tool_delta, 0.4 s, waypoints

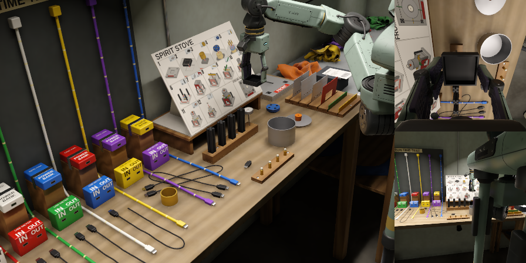R 151 622 1474, -1 100 -1, 76 0 -65, 57. Base. Camera 1703, -4 49 87, 100 8 0

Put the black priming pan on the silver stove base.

R645471512500501500490
